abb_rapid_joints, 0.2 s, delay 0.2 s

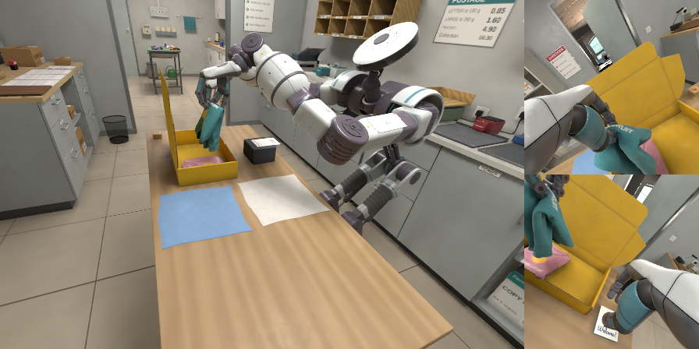R joints 109 59 -49 108 64 -89 39, 779 -329 178, 1 0 -100, 100 1 1, 31, tips 22 32 153, 30 84 155, 6 84 155. L joints 124 17 -63 92 40 -96 60, 874 -69 265, 24 0 -97, -97 -1 -24, 0, tips 21 -50 151, 31 -70 155, 6 -68 154. Torso joints 285. Base. Camera 1065 842 525, -37 -77 -52, -92 39 7
T_ROB_R: MoveAbsJ [108.6,58.9,-48.6,108.1,63.7,-89.4,39.2], vmax, fine, tool0;
T_ROB_R: g_MoveTo 31.1;
T_ROB_R: Set_thumb [21.5,32.4,153.4];
T_ROB_R: Set_index [29.9,83.8,154.6];
T_ROB_R: Set_middle [6.0,84.0,154.6];
T_ROB_L: MoveAbsJ [124.2,16.9,-62.7,91.7,40.1,-95.7,59.9], vmax, fine, tool0;
T_ROB_L: g_MoveTo 0.0;
T_ROB_L: Set_thumb [20.5,-50.5,151.3];
T_ROB_L: Set_index [30.8,-69.8,154.7];
T_ROB_L: Set_middle [6.0,-67.8,153.7];
Set_torso [284.7];
Set_base [0.0,0.0,0.0];

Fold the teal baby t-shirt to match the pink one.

T_ROB_R: MoveAbsJ [108.3,58.9,-48.7,108.1,63.6,-89.2,39.2], vmax, fine, tool0;
T_ROB_R: g_MoveTo 31.4;
T_ROB_R: Set_thumb [21.8,32.7,153.4];
T_ROB_R: Set_index [29.9,84.0,154.6];
T_ROB_R: Set_middle [6.0,84.2,154.6];
T_ROB_L: MoveAbsJ [125.4,15.7,-61.3,95.0,43.7,-101.9,62.3], vmax, fine, tool0;
T_ROB_L: Set_thumb [24.1,-68.8,144.2];
T_ROB_L: Set_index [29.3,-54.8,148.5];
T_ROB_L: Set_middle [5.9,-62.4,151.5];
Set_torso [286.7];
Set_base [0.0,0.2,0.0];
